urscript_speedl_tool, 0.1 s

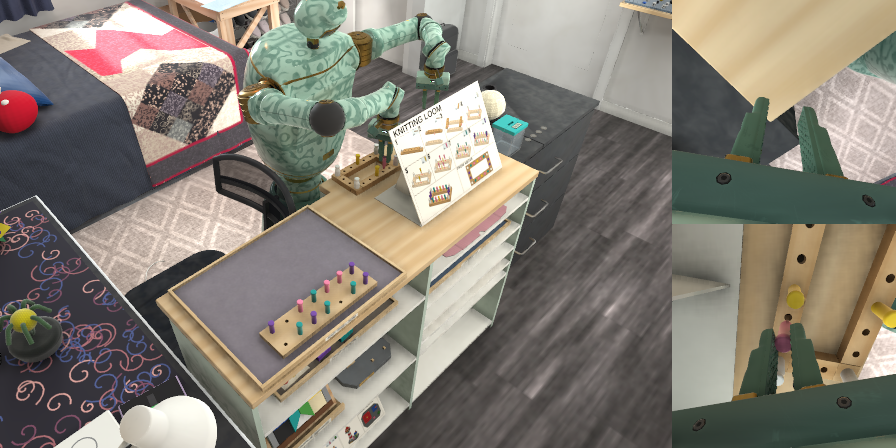R 140 973 1393, -2 100 -5, -92 0 39, 13. L 319 949 1680, 0 100 1, -99 0 16, 28. Base. Camera 1050, -1 67 74, 100 2 0

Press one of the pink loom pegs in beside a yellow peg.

speedl(in_tool([0.000, 0.000, 0.000, 0.00, 0.00, 0.00]), a=5) # right
rq_move(255) # right
speedl(in_tool([0.000, 0.000, 0.000, 0.00, 0.00, 0.00]), a=5) # left
rq_move(191) # left
set_base([0.000, 0.000, 0.00])
